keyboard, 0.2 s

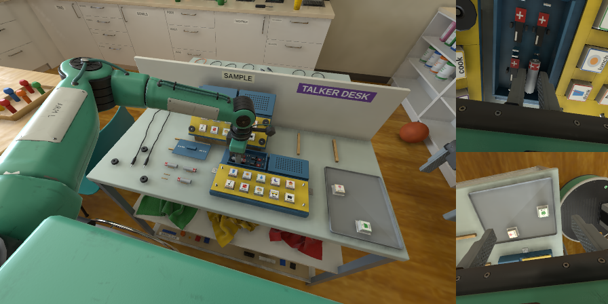R 459 359 199, -1 100 0, -26 -1 -97, 110. L 40 533 427, 0 100 0, -25 0 -97, 18. Base. Camera 571, 0 76 65, 100 0 0

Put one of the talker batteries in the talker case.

L> a3 r14
